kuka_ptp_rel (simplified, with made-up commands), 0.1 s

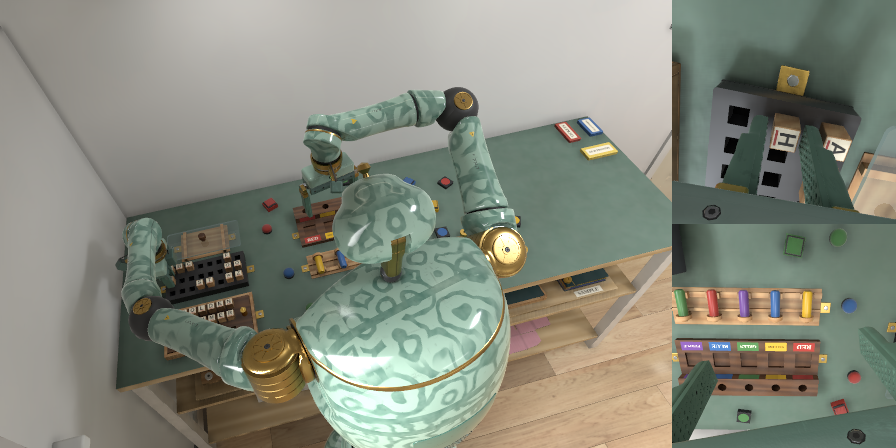R joints 132 19 -96 102 -93 107 -133, 410 -37 319, 0 0 -100, 0 100 0, 110. L joints 86 42 -83 52 113 -97 -65, 613 407 46, 0 1 -100, 97 -25 0, 26. Torso joints 281. Base. Camera -276 251 1140, 58 -25 -77, -46 -88 -6

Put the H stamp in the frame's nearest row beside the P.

L: PTP_REL {A1 -0.01, A2 0.00, A3 0.03, A4 -0.11, A5 0.09, A6 -0.09, A7 -0.10}
L: GRIP(11.2)
